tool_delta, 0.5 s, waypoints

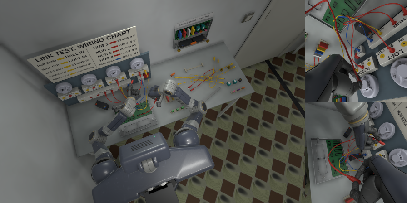R -9 1156 455, 16 99 -7, -89 17 42, 0, tips 18 35 106, 19 56 108, 7 45 63, -10 43 56, -22 42 51. L -175 1147 552, -9 0 100, -25 -97 -2, 0, tips 15 -37 125, 16 -54 126, 7 -45 64, -10 -43 56, -22 -42 51. Base. Camera 1474, -3 93 36, 100 3 0

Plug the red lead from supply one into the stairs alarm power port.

R500501500500500500501t501512493i503487491m500500501r500500500l500500500 L501500501500500500501t501492498i502509497m500500500r500500500l501501501 B500500500
